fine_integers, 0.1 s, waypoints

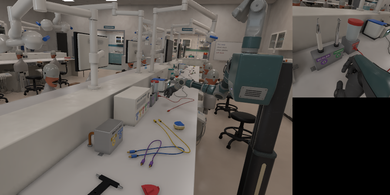R 524 -585 961, 38 27 -88, 57 -82 0, 13, tips 17 27 106, 17 67 108, 6 43 74, -10 40 66, -21 39 60. Base. Camera 280 959 1385, 26 -93 -27, -96 -28 6
52435,-58505,96117,-27838,-8639,-6913,1332,1697,2687,10650,1745,6695,10765,646,4342,7421,-994,4002,6605,-2112,3890,5966,0,0,0

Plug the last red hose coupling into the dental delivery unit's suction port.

50607,-57389,95503,-27150,-10148,-6619,1400,1776,2609,10615,1748,6751,10734,647,4348,7382,-1003,4014,6545,-2083,3882,5971,1,-7,-2
